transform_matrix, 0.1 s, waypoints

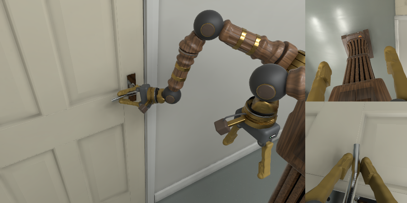R 495 -639 1024, 71 -67 -24, 0 -33 94, 15. L 423 -76 1201, 0 1 -100, 0 -100 -1, 100. Camera 829 179 1701, -39 -67 -62, -87 50 1
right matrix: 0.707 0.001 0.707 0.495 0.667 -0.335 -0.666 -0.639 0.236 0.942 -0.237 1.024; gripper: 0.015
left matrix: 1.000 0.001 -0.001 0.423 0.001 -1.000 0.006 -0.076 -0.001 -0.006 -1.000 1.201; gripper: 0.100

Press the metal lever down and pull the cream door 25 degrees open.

right matrix: 0.737 0.167 0.655 0.495 0.667 -0.335 -0.666 -0.639 0.108 0.927 -0.358 1.009; gripper: 0.000
left matrix: 1.000 0.001 0.001 0.423 0.001 -1.000 0.005 -0.076 0.001 -0.005 -1.000 1.200
